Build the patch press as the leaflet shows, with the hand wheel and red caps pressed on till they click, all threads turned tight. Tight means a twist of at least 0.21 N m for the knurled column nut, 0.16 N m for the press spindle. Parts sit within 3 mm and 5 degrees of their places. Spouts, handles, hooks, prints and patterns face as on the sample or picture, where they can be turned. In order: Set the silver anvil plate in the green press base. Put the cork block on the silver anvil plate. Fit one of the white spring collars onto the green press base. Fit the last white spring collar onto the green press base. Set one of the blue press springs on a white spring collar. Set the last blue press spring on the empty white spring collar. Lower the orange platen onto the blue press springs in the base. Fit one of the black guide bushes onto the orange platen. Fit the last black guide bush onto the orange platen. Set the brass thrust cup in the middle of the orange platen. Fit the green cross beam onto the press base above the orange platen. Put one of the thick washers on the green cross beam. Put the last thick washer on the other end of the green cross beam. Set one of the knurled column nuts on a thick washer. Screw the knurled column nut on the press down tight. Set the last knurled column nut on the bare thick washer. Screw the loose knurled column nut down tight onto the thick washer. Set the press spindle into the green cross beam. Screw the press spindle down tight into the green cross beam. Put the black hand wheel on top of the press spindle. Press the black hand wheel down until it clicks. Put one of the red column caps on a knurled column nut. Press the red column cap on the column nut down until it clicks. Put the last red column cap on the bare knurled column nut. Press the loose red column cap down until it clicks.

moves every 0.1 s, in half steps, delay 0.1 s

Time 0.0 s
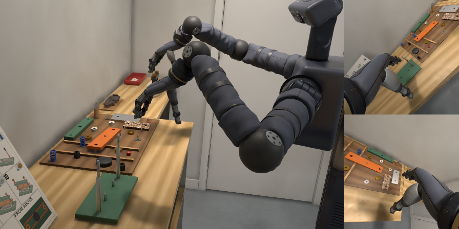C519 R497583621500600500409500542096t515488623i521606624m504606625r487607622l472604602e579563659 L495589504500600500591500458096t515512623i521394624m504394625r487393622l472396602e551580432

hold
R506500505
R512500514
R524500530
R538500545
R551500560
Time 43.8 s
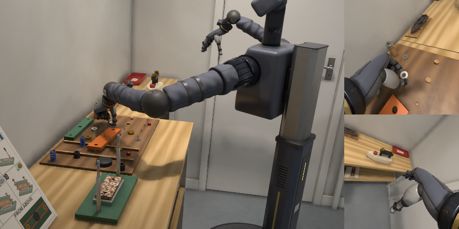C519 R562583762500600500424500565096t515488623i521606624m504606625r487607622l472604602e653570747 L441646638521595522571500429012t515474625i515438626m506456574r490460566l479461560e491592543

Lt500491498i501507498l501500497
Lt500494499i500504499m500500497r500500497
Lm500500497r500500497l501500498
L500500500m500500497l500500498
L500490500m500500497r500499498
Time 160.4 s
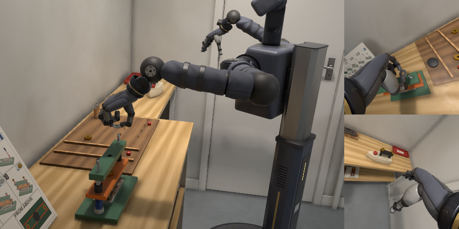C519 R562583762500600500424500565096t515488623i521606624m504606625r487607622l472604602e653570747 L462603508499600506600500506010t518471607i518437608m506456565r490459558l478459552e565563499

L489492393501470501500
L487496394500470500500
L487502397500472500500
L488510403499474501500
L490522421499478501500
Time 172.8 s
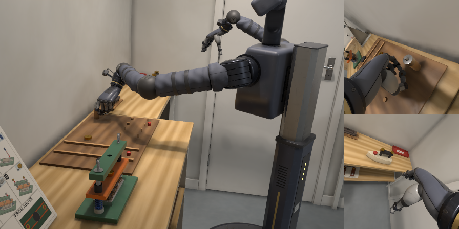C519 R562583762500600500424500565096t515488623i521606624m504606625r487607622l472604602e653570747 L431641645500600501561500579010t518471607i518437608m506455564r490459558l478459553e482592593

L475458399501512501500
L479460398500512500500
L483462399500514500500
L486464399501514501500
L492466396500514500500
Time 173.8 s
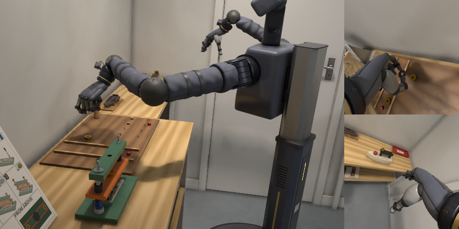C519 R562583762500600500424500565096t515488623i521606624m504606625r487607622l472604602e653570747 L426622590498600503579500561010t518471607i518437608m506455564r490457557l478459553e492580537

L521470395500514500500
L526470397501514499500
L530470398503514500500
L534472399501516501500e591454426
L540474402501516501500
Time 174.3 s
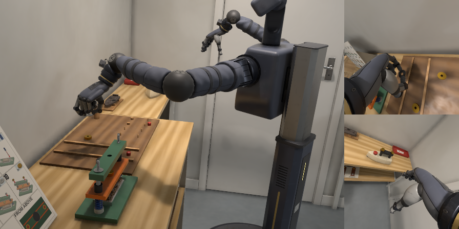C519 R562583762500600500424500565096t515488623i521606624m504606625r487607622l472604602e653570747 L433614562498600504587500550010t518471607i518437608m506455564r490457557l478459553e513567515

L546474404503514500500
L550476405501514501500
L555478406501514501500e610472459
L559480408500514500500e607482467
L562484410501514499500e605488476
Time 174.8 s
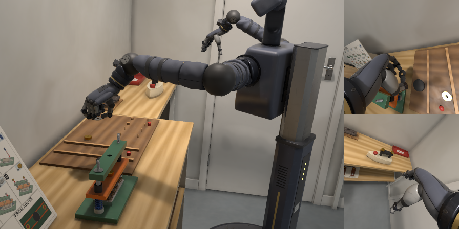C519 R562583762500600500424500565096t515488623i521606624m504606625r487607622l472604602e653570747 L447608537498600506593500538010t518471607i518437608m506455564r490457557l478459553e542558502

L562488416503514500500e604494483
L562492422501512501500
L556498435500510500500
L545504449500508500500
L528510469
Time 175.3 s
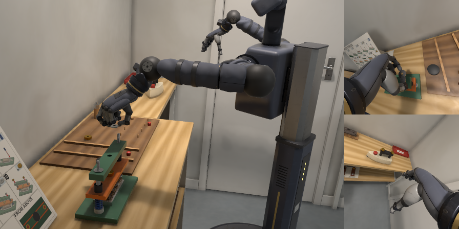C519 R562583762500600500424500565096t515488623i521606624m504606625r487607622l472604602e653570747 L462606518498600507596500528010t518471607i518437608m506455564r490457557l478459553e565558500

L515512484501502499500
L504508496
hold
hold
hold
L500504500
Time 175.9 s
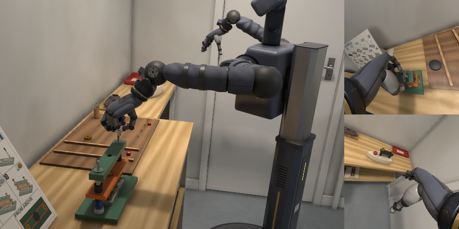C519 R562583762500600500424500565096t515488623i521606624m504606625r487607622l472604602e653570747 L464608516498600508596500527010t518471607i518437608m506455564r490457557l478459553e567559500

L500508500
L500508500
L500504497
L497502500
L497502503
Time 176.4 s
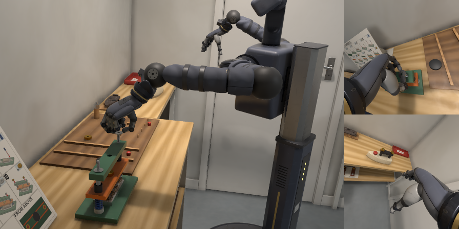C519 R562583762500600500424500565096t515488623i521606624m504606625r487607622l472604602e653570747 L464610516498600508596500527010t518471607i518437608m506455564r490457557l478459553e567559500

L502502504
L504502501
L503500497
L498500496
L497500500
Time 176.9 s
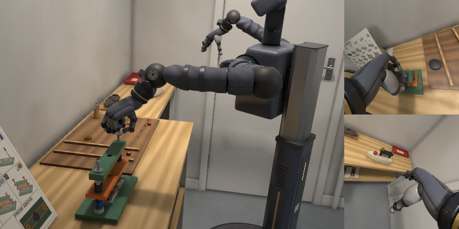C519 R562583762500600500424500565096t515488623i521606624m504606625r487607622l472604602e653570747 L464610516498600508596500527010t518471607i518437608m506455564r490457557l478459553e567559500

L499502504
L501502501
L504500498
L500500497499500501500
L496500499t499497498i501505497
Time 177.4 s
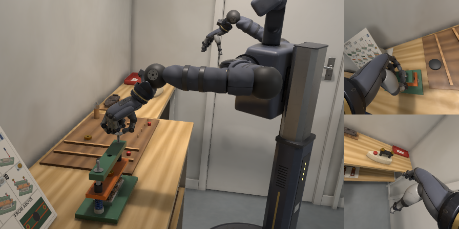C519 R562583762500600500424500565096t515488623i521606624m504606625r487607622l472604602e653570747 L464610516498600507596500527010t518471607i518437609m506455564r490457557l478459553e567559500

L497504500
L501508501
L501516501
L501520501
L501524501e499512499
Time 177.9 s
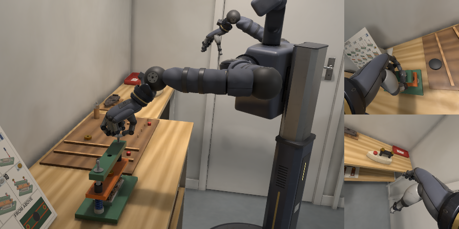C519 R562583762500600500424500565096t515488623i521606624m504606625r487607622l472604602e653570747 L464613516498600507596500527010t517471607i518437608m506455564r490457557l478459553e567559500

L500524500
L500518500
L501512499
L500506500
L500502500
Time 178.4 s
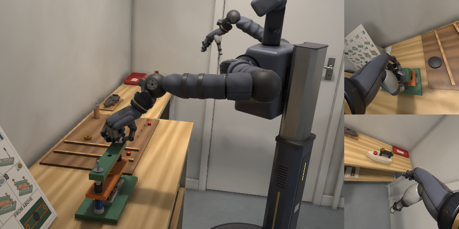C519 R562583762500600500424500565096t515488623i521606624m504606625r487607622l472604602e653570747 L464618516498600507596500527010t517471607i518437608m506455564r490457557l478459553e567561500

hold
hold
Lt500498499i500503499
L500498500t499500500i500501500
Lt500502500i500498500
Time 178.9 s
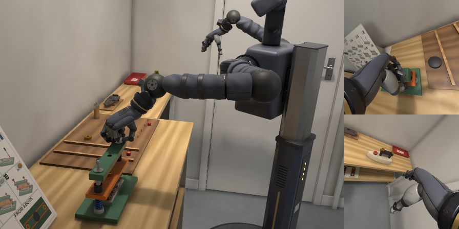C519 R562583762500600500424500565096t515488623i521606624m504606625r487607622l472604602e653570747 L464618516498600507596500527010t517471607i518437608m506455564r490457557l478459553e567561500

L500498500t500503500i500497500
L500492500t500505500i500495500
L500482500t500506500i499493500m500501505r500501504l500500502
L501472499m500500506l500500503
L501466499m500500506l500500503
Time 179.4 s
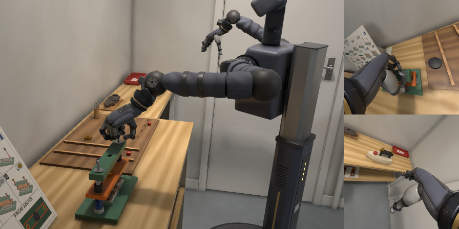C519 R562583762500600500424500565096t515488623i521606624m504606625r487607622l472604602e653570747 L464614516498600507596500527020t517478607i518429608m506456568r490458560l478459554e567560500

L500472500m500501505r500500502l500500503
L500482500t499500499m500501504r500500502
hold
L500498500r500500502l500500501
Lr500500502
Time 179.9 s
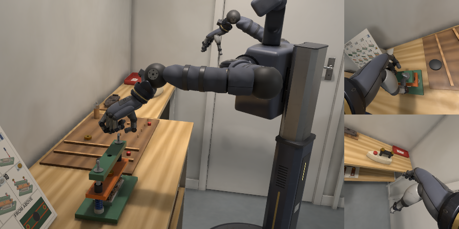C519 R562583762500600500424500565096t515488623i521606624m504606625r487607622l472604602e653570747 L464610516498600507596500527021t516478606i517428608m506457574r490458564l478459558e567559500

hold
Li499500500l501501501
Lt501502504i499496505m500500504r500501501
Lt501510513i500486514m499496522
Lt501522518i501474516m499475543r500501501l500501501
Lt500529513i507472510m500451545
Lt500523504i506484503m501442528
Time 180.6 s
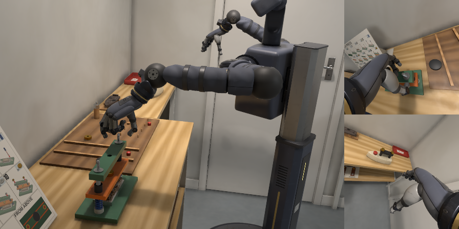C519 R562583762500600500424500565096t515488623i521606624m504606625r487607622l472604602e653570747 L464610516498600507596500527065t517499624i518402625m505435616r490460566l478461559e567559500

Lt498512499i505493499
Lt498505498i502498499m501480500l501500500
Lt498502499
hold
Lt500501500
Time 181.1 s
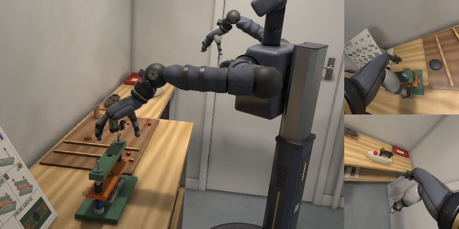C519 R562583762500600500424500565096t515488623i521606624m504606625r487607622l472604602e653570747 L464610516498600507596500527096t515512623i523394624m506394625r490460566l479461559e567559500

hold
L499496501t500486501i500512501m500507500
L497488506500502500500t500482501i500517501m500513500
L492484517500506500500t500484501i500515501m500513500
L481486539499510499500t500486500i500513500m500512500
L469494564499516499500t500487500i500513500m500512500e453502498
L458504583499520499500i500511500m500512500e436508499
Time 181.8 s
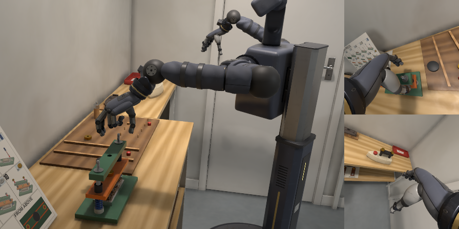C519 R562583762500600500424500565096t515488623i521606624m504606625r487607622l472604602e653570747 L461607522499600507598500521064t515491624i523415625m506410625r490460566l479461559e562558500

L454516590497524500500t500497500i500505500m500512500
L454524593497524500500t500498500i500502500m500505500
L455526592497524500500t500502500i501500500m500501500
L457528590497524500500t500496500i500503500m500500499r500500499
L457532590499522501500t500499500i500501500m500502500r500500501
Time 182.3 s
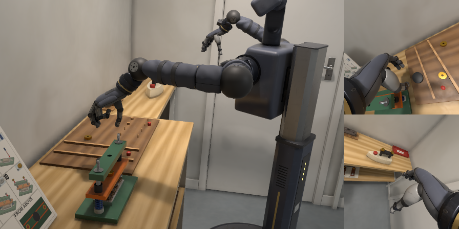C519 R562583762500600500424500565096t515488623i521606624m504606625r487607622l472604602e653570747 L449612546500600504600500500048t515485624i524423625m506421625r490460566l479461559e541560502

L455534589499522501500t500498500m500502500r499500500
L456536587497522500500r500500501
L458538589499524501500m500501500
L456540587499522501500
L458544586499522501500
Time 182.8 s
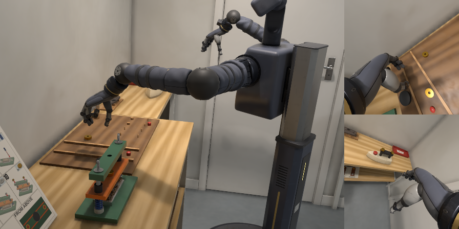C519 R562583762500600500424500565096t515488623i521606624m504606625r487607622l472604602e653570747 L438622570501600502598500478044t515483624i523424625m506423625r490460566l479461559e519566511

L459546584497522503500
L463548577499520501500
L467548567499518501500
L474544552499514501500
L484538536499508501500
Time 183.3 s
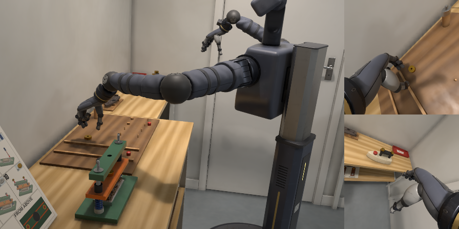C519 R562583762500600500424500565096t515488623i521606624m504606625r487607622l472604602e653570747 L427635590500600500592500461044t515483624i523424625m506423625r490460566l479461559e503574523

L492528517
L497516506501502501500
L499506501
L500502500500500500500
hold
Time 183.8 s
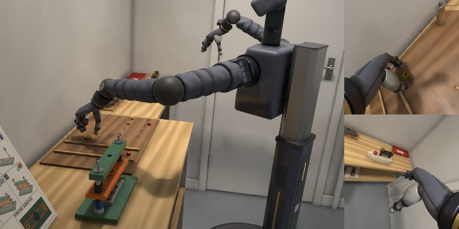C519 R562583762500600500424500565096t515488623i521606624m504606625r487607622l472604602e653570747 L426640594500600500591500458044t515483624i523424625m506423625r490460566l479461559e501576525

hold
L496506502
L493514502
L493522502
L496526502
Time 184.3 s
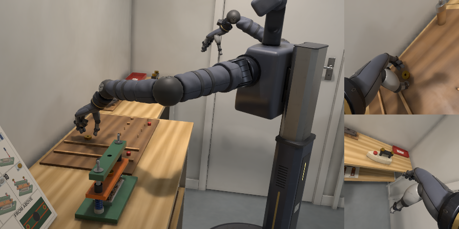C519 R562583762500600500424500565096t515488623i521606624m504606625r487607622l472604602e653570747 L425642594500600500591500458044t515483624i523424625m506423625r490460566l479461559e500576526

L497522500
L500514500
L500506500
hold
hold
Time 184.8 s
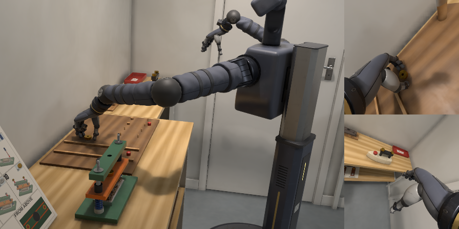C519 R562583762500600500424500565096t515488623i521606624m504606625r487607622l472604602e653570747 L424646595500600500591500458044t515483624i523424625m506423625r490460566l479461559e499577527

Lt500496500i500504500m500504500
hold
Lt500496500i500504500m500504500
Lt500496500i500504500m500504500
Li500504500m500504500
Lt500497500i500504500m500504500
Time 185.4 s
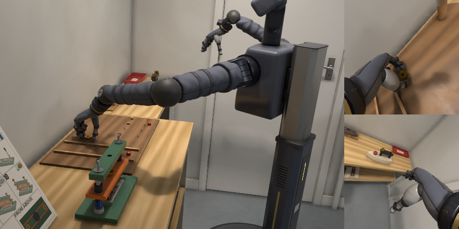C519 R562583762500600500424500565096t515488623i521606624m504606625r487607622l472604602e653570747 L424646595500600500591500458034t515478624i523429625m506429625r490460566l479461559e499577527

Lt500497500i500504500m500504500
Lt499497500i500504500m500504500
Lt499496500i500504500m500504500
Lt500496500i500504500m500504500
Lt500501500i500505500m500499500
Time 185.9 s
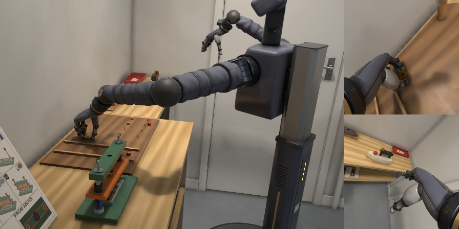C519 R562583762500600500424500565096t515488623i521606624m504606625r487607622l472604602e653570747 L424646595500600500591500458025t515474624i524435625m506434625r490460566l479461559e499577527

Lt500496499i500501499m500501499
Lt501487497i499504498m500505498r500500497l500500498
Lt502479494i499507497m500509497
L501498499t502485496i499506498m500507498r500500497l501500497
L501488499i499507498r500500497
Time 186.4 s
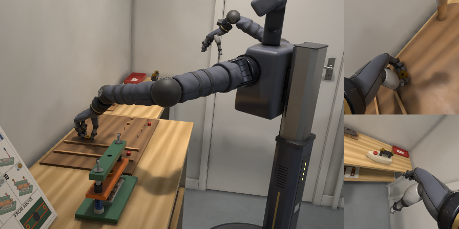C519 R562583762500600500424500565096t515488623i521606624m504606625r487607622l472604602e653570747 L424646595500600500591500458021t515472624i524436625m507435625r490460564l479461558e500577527

L503476497499498501500m499508497r500500497l501499497
L506462481499490501500t501486496r500500497
L511454461500482500500i499508498r500500497l500500498
L515452441501472499500t501483495i499509498m500509497r500500497l500500498
L519456428500466500500t501481494i499510497m500510496l500500498
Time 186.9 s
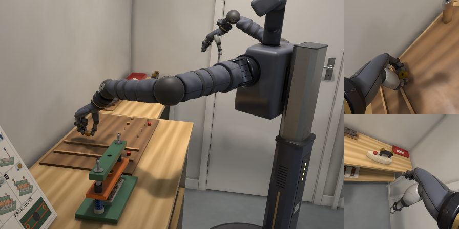C519 R562583762500600500424500565096t515488623i521606624m504606625r487607622l472604602e653570747 L426638589500600500594500467021t515472624i524436625m506435625r491460560l479460554e504573522

L520460424500464500500r499499498
L520462424500464500500t502480494i498510497m500511496l500499499e541482464
L520464424500464500500l500499499
L520466424501464499500r500499499
L520470424499464499500
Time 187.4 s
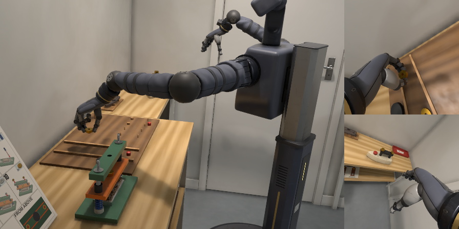C519 R562583762500600500424500565096t515488623i521606624m504606625r487607622l472604602e653570747 L431628568499600500600501500021t515472624i524437625m507436625r490459557l479459552e516568513

L519470425499464499500r500499499l500499499
L520472424499464499500
L520472424500464500500
L522472425500462500500r500499499
L522472425500462500500
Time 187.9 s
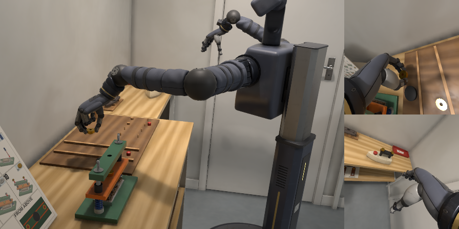C519 R562583762500600500424500565096t515488623i521606624m504606625r487607622l472604602e653570747 L436620548500600500594500534021t515472624i524437625m507436625r490458556l478458551e526563507

L520474424500464500500e530496487
L517474424499464499500e526498489
L519474425499464499500e525496490
L520476424500464500500
L520476424500464500500
